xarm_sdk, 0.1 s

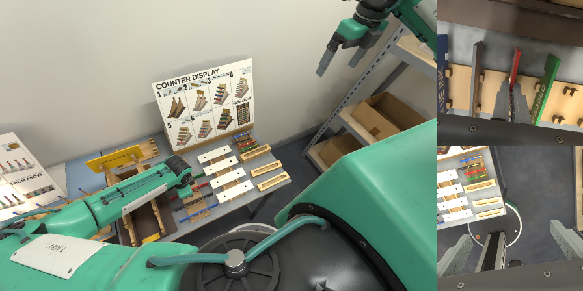R 437 -245 1254, 0 0 -100, 0 -100 0, 110. L 412 258 815, 0 0 -100, 100 6 0, 3. Base. Camera 120 272 1580, 49 -25 -83, -39 -92 5
right.set_servo_cartesian([437.2, -244.7, 1254.4, -180.0, 0.1, 0.0])
right.set_gripper_position(850)
left.set_servo_cartesian([412.3, 257.5, 815.4, 179.8, 0.0, 93.2])
left.set_gripper_position(24)
base.move(0.0, 0.0, 0.0)

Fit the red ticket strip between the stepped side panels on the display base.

right.set_servo_cartesian([437.2, -244.5, 1254.4, -180.0, 0.1, 0.0])
left.set_servo_cartesian([412.2, 257.5, 817.6, 179.7, 0.0, 93.3])
left.set_gripper_position(0)
base.move(0.1, 0.0, 0.0)
